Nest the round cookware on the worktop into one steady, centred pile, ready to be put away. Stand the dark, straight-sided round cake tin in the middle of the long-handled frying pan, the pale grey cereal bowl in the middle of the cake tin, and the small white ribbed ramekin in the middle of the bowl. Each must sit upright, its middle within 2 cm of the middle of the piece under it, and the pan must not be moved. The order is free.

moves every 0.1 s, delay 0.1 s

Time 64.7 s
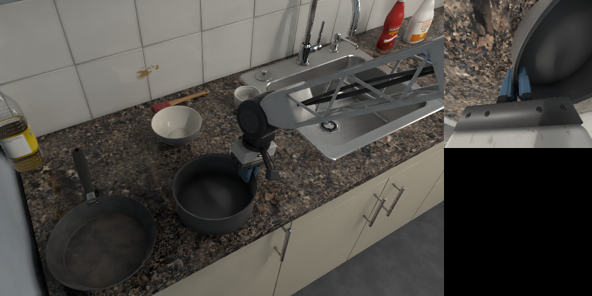C545 R519678402486599492415483450008e627538328

R491472496
R483465491
R472467485
R464475480
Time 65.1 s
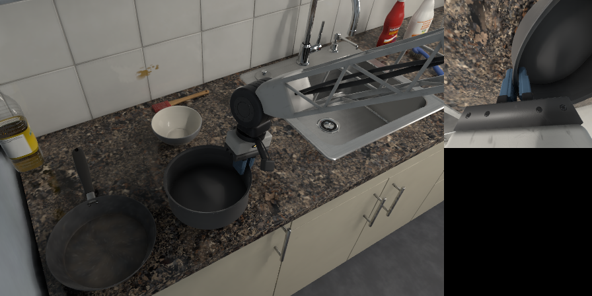C545 R512666398486599492415484450008e628536324

R458484477
R456489477
R455494476499500502500
R455496476
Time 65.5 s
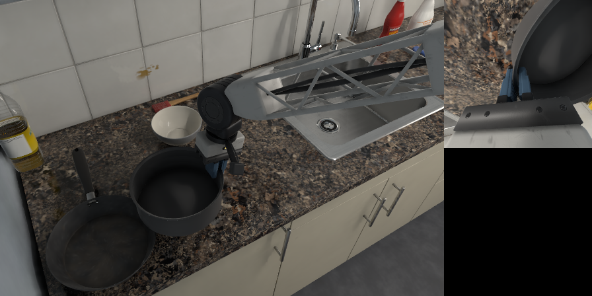C545 R496661390486599492415484450008e622537322

R456498476
R455498476
R455499475
R456499476
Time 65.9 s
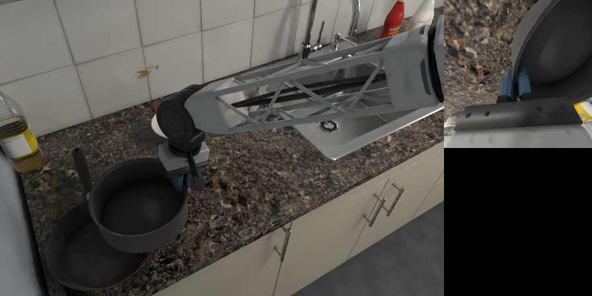C545 R475660377486599491415483450008e608543320

R458500478
R461501480
R472503485
R483505490
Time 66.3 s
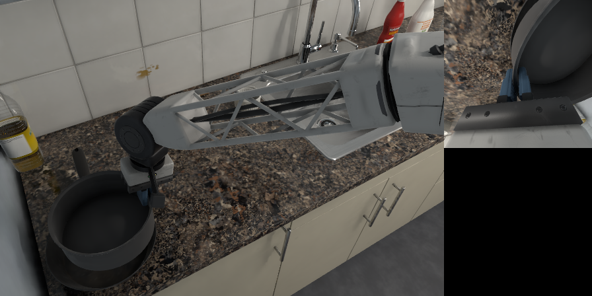C545 R460661369485599492415483450008e600547319

R492502496
hold
R500499500
hold
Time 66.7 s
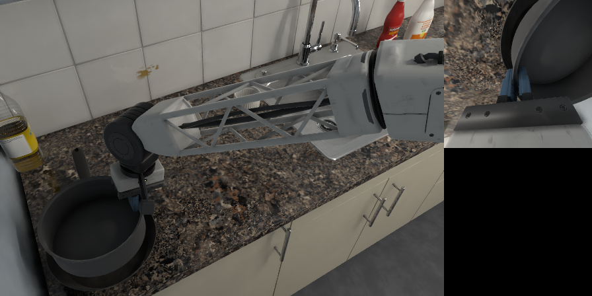C545 R457662368485599492415483450008e597549318

hold
R500499500
R500503500
R500511500
R501518500
R501523500499500502500
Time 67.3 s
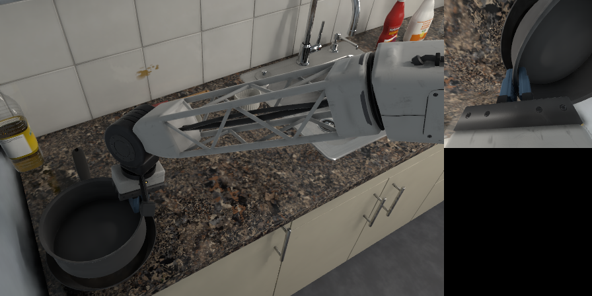C545 R457666368485599491415483450008e595550319

R500521500
R500516500499500501500
R499508500
R500503500
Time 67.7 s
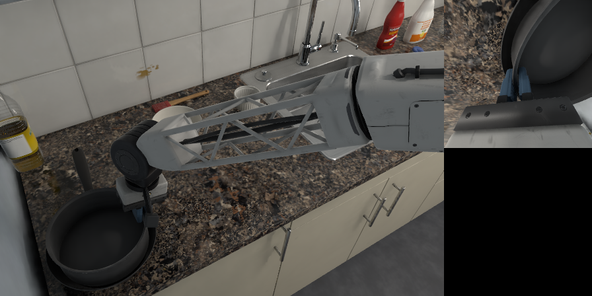C545 R457674368485598491415482450008e593552320

R500501500500500500514
hold
hold
R500500500
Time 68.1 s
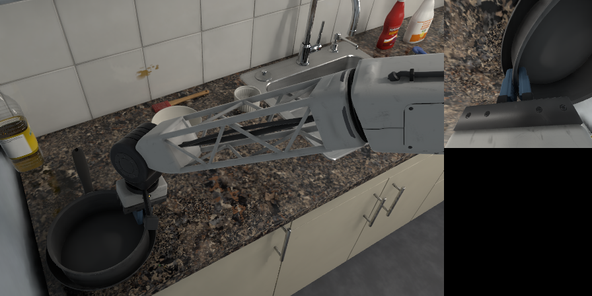C545 R457675368486599491415483450008e592552320

hold
hold
hold
hold
hold
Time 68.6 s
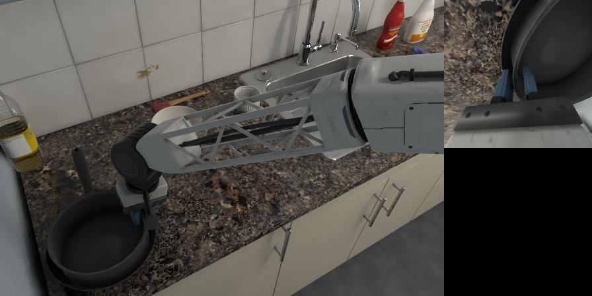C545 R457675368485598491415483450022e593552320

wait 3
R501492500
R503482502
R505469505
R508462511500500500518
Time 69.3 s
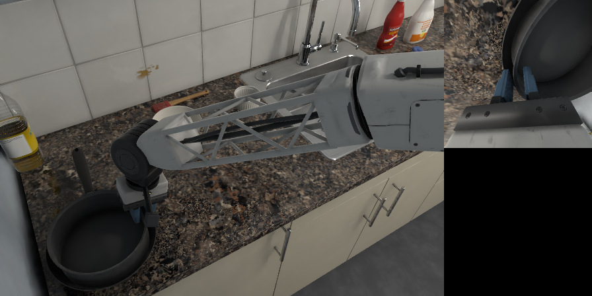C545 R458671368485598491415482450022e594551320

R512466526500500501500
R516478541499500501500
R518491548499500501500
R518498552499500502500
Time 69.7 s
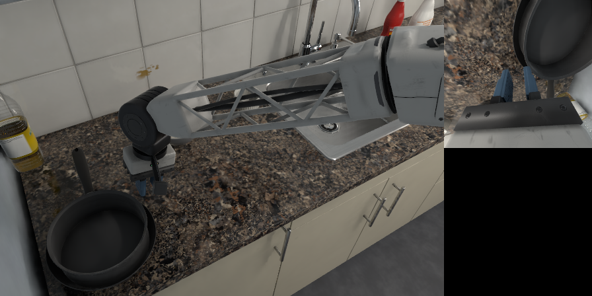C545 R462658379484598490415481450030e601547322

R517502553499500502500
R517502553499500502500
R517502552498500503500
R517502552498500503500
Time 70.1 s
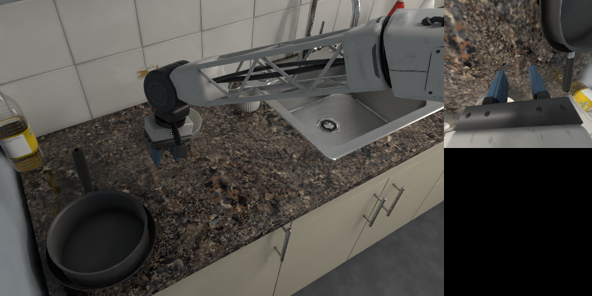C545 R470658404481597488416477451040e603550335

R517502553499500503500
R517501553499500503500
R517502553499500502500
R517502552499500502500
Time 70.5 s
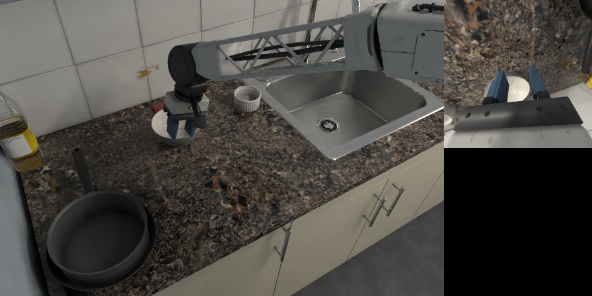C545 R477659427476596486417472451040e604554346

R517502552499500502500
R517503552499500502500
R515506550
R512511545
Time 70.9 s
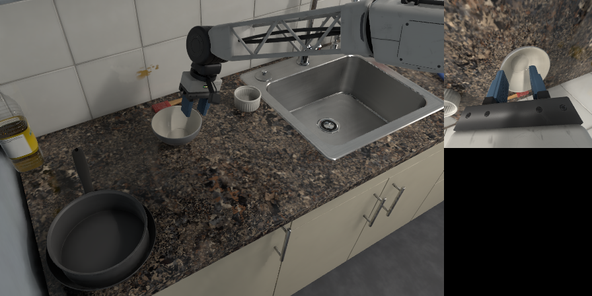C545 R484659446474595484418470451040e605558355

R507516530
R502517515
R499511505
hold
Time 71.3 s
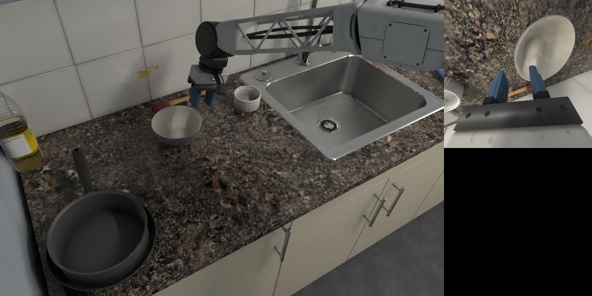C545 R487666460474595484418469452040e603564364

R500499500
hold
R499501500
R498506499
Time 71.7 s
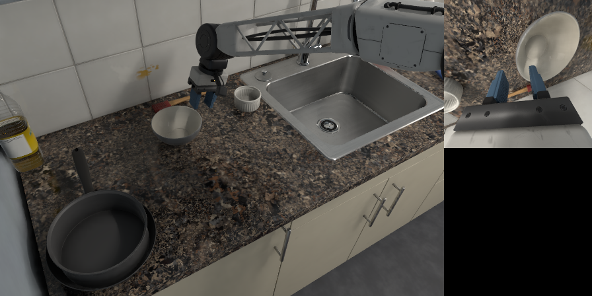C545 R487666461474595484418469452040e603564364

R496513497
R494519496
R493523496
R495519497
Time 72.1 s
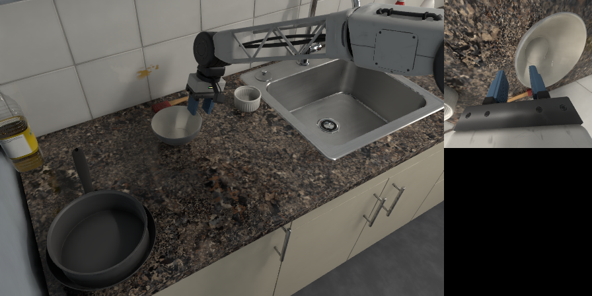C545 R484674459474595484418469452040e600567365

R497513498
R498506499
hold
hold
